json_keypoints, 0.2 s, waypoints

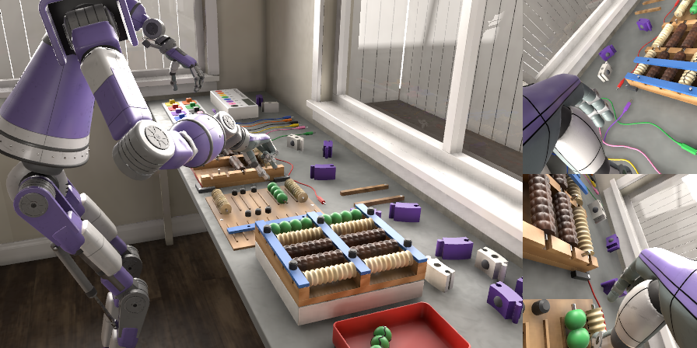R 472 -166 71, 48 -17 -86, 64 73 22, 27, tips 15 18 125, 15 76 126, 6 44 74, -10 40 65. L 350 358 196, 0 0 -100, -86 51 0, 61, tips 15 -9 124, 21 -85 125, 4 -85 125, -12 -85 122. Base. Camera 31 -1388 611, 30 87 -39, 95 -33 -1
{"right": {"points": [413.5, -145.1, 174.1, 456.5, -183.0, 66.1, 486.8, -148.5, 76.3], "thumb": [14.8, 17.7, 124.6], "index": [15.1, 76.0, 125.9], "middle": [6.0, 43.6, 74.2], "ring": [-9.7, 39.9, 65.5]}, "left": {"points": [349.4, 358.3, 316.0, 315.1, 378.8, 195.9, 384.6, 338.0, 196.1], "thumb": [15.3, -9.2, 124.1], "index": [20.6, -84.7, 125.2], "middle": [4.1, -84.7, 125.5], "ring": [-12.3, -85.0, 121.6]}, "base": [0.0, 0.0, 0.000]}

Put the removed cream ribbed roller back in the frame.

{"right": {"points": [432.9, -153.7, 178.7, 465.8, -187.5, 65.9, 500.9, -158.7, 77.2], "thumb": [15.0, 17.4, 124.6], "index": [14.8, 76.1, 125.9], "middle": [6.0, 43.7, 74.4], "ring": [-9.7, 40.2, 64.8]}, "left": {"points": [349.5, 358.1, 316.1, 315.1, 378.7, 196.0, 384.8, 337.7, 196.3], "thumb": [15.3, -8.7, 124.1], "index": [20.6, -85.0, 125.4], "middle": [4.0, -85.4, 124.9], "ring": [-12.4, -84.3, 122.1]}, "base": [0.0, -0.3, 0.000]}
